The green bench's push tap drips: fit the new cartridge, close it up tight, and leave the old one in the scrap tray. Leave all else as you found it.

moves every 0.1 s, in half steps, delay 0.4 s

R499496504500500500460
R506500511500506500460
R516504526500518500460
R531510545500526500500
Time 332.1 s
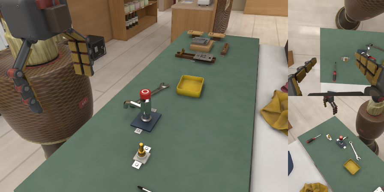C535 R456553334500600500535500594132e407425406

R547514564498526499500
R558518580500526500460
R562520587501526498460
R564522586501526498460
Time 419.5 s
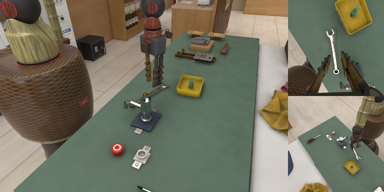C535 R505602423499600499566500425036e448445428

hold
hold
hold
R491504501500496500500
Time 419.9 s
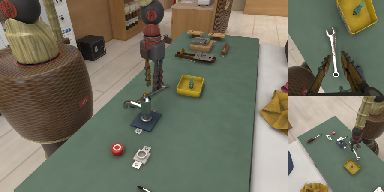C535 R504605423500600500567500426036e450446428

R486512503500494500500
R486526503500494500500
R493534501500494500500
R498534499
R498526499501500498472
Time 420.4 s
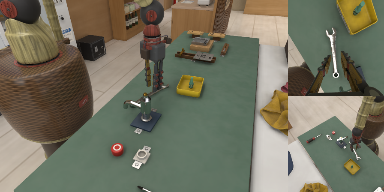C535 R504606423500600500568500427036e450447428

R498514499
R496506499500500500500
R498500499
hold
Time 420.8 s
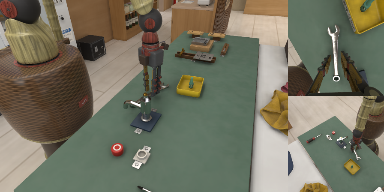C535 R503613423499600500571500429036e454451428

hold
hold
hold
hold
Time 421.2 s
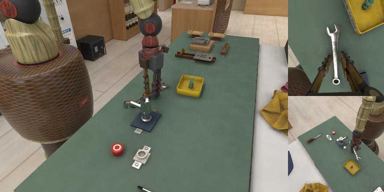C535 R503615423500600500571500429029e455452428

hold
R496484499
R496468499
R498448499
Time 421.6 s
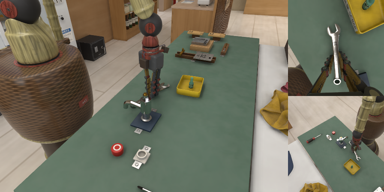C535 R503615423500600500571500429020e455452428

R498434499
R498418499
R499412497
R500418496
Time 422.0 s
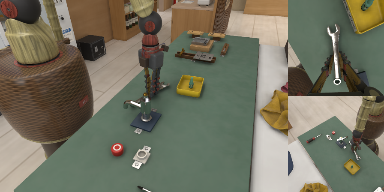C535 R503612423500600500571500429019e452448428

R501430492500498500500
R502440484500484500500
R507446473500470500500
R510458459500464500500
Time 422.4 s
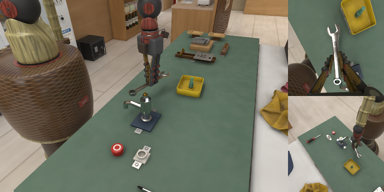C535 R503598423500600500571500429019e443441428

R514466450500462500500
R514478445500462500500
R514484443500462500500
R514490443500462500500
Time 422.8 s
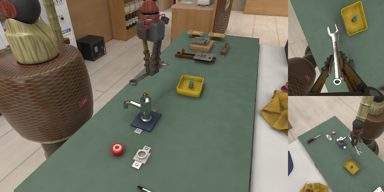C535 R504584419500600500580499440019e435435427

R517494442498462499500
R514498443498462499500
R515498441498462499500
R515498441500462500500
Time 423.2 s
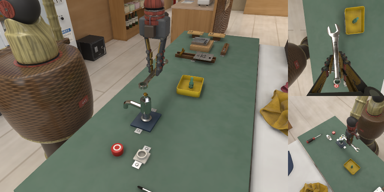C535 R507580408500600501593500464019e436435422

R515498441500462500500
R514496443498462499500
R514496443498462499500
R514496443498462499500
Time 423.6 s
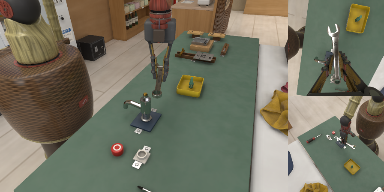C535 R511581396500600500600500491019e440437417

R515500441500462500500
R515498441500462500500
R515498441500462500500
R515496441498462499500
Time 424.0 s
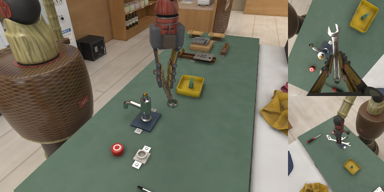C535 R514581384500600500598500518019e443440412

R516498444498462499500
R514498445498462499500
R514502450501466498500
R509522467501478498500
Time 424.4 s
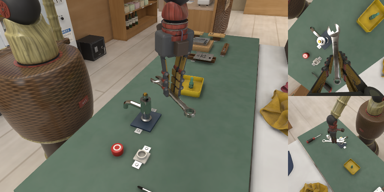C535 R518581372500600501590500544019e446443405

R503542488
R496538500
R497518503498500499500
R497504503
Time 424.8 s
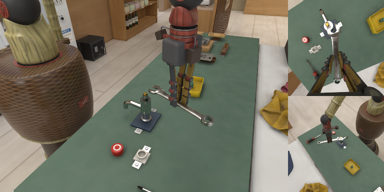C535 R521582361500600501576499566019e450447400

hold
hold
hold
R491498505
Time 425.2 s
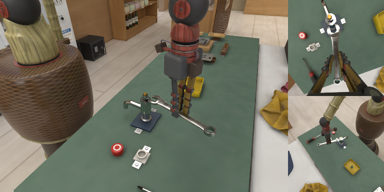C535 R521590361500600500574500567019e452450399

R482496512
R479496515500498500500
R483494515500496500500
R492496514500492500500
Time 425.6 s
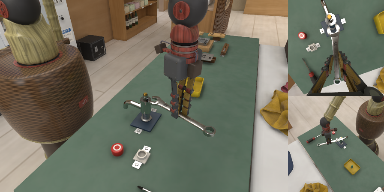C535 R521590361500600500574500567019e452450399

R496498516500486500500
R500496515500484500500
R498496514502486501500
R497494514502486501500
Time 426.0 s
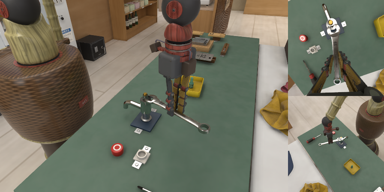C535 R518590364500600500572500569019e450448401

R494496515502488501500
R486496507502498501500
R475496497501512503500
R469496485501528503500
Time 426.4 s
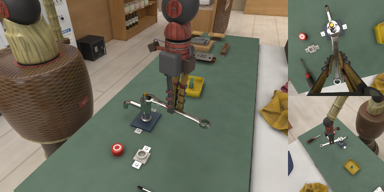C535 R519590367501600500566500575019e450447402

R475496477500538500500
R474498474500540500500
R471498475500542500500
R467498476500544500500
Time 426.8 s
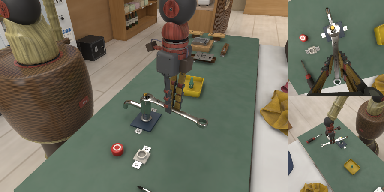C535 R515590366500600500571500571019e448447402

R466498478500544500500
R463498481499546502500
R460498482499546502500
R458498485499546502500
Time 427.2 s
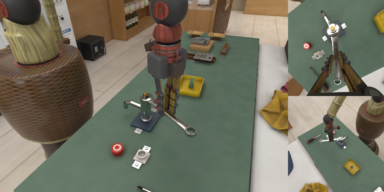C535 R510590362501600501587499549019e445446400

R458498487499548502500
R456498491499548502500
R454498492499548502500
R452498496500550504500
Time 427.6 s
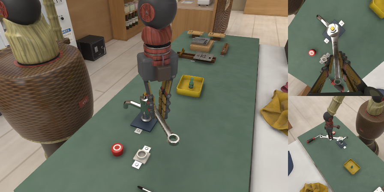C535 R504590359501600500597499523019e442444399

R451498499500550504500
R452498502500550504500
R450498506500550504500
R449498509500552504500
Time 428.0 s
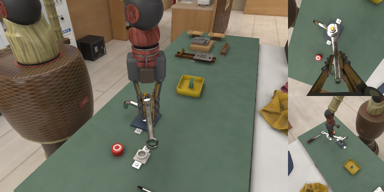C535 R497590358502600500600498495019e438442399

R447498513502554505500
R448498518502552505500
R448498522502552505500
R448498527504554506500
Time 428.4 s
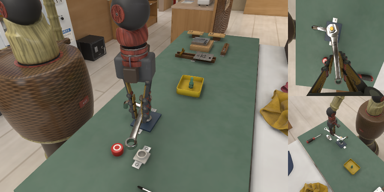C535 R491590359502600499595498468020e433440400

R449498529504552506500
R458498524503538508500
hold
hold
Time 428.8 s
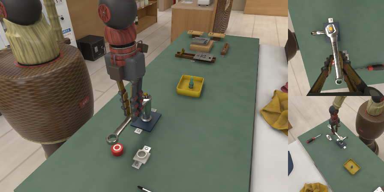C535 R485590361503600498581496442021e429437403

hold
R481498510506502507500
R488498504506492507500
R496498499506484507500
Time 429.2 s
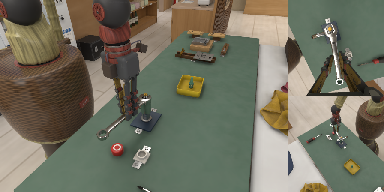C535 R483590362503600497575496434022e428437404

R505498493504484506500
R504498489500490504500
R500498485
R493494480
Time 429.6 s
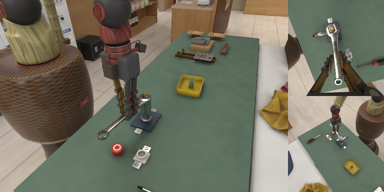C535 R483590362502600499581498441019e429437402

R492490477
R491482475
R493474475
R493464484
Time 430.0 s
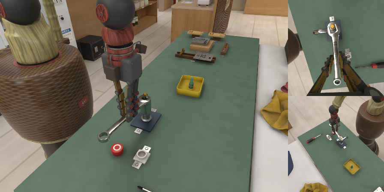C535 R483590359500600500583500445019e431439400

R498458499
R506468528500502500500
R515482558500506500500
R523494587500508500500
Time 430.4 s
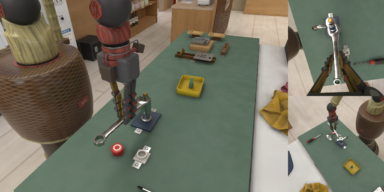C535 R482585354500600500583500445019e428437400

R529494604500508500500
R530494612500508500500
R530494613503508499500
R530492612503508499500
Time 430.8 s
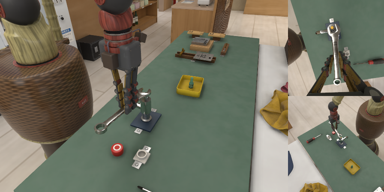C535 R485582364500600499581500442019e427434406

R529492611503508499500
R529494611503508499500
R529496611503508499500
R529506609503508499500
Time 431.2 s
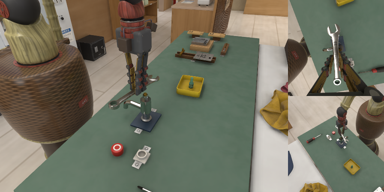C535 R492581387500600499578499437019e428433416

R529520604503508499500
R522550584504508500500
R515578558504508500500
R506600528
